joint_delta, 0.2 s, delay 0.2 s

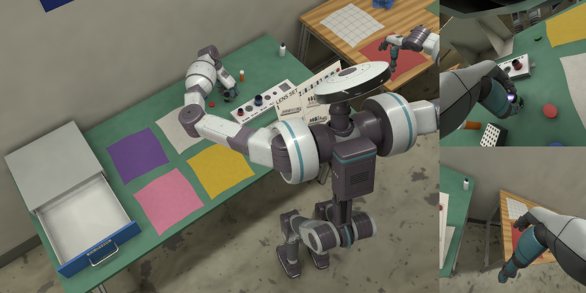R joints 70 107 -49 131 71 -53 47, 518 -502 282, 0 0 -100, 99 -15 0, 119, tips 21 -14 152, 30 130 154, 6 130 155. L joints 88 39 -70 69 105 -100 -109, 729 254 50, 0 1 -100, 75 66 1, 28, tips 22 -33 153, 30 -82 155, 5 -81 154. Torso joints 471. Base. Camera -620 606 1742, 52 -11 -85, -28 -96 -5

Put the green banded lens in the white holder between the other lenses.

Rt500500500i500500500 L502501501503501498503484t501484496i500510498m500505498 B500500500
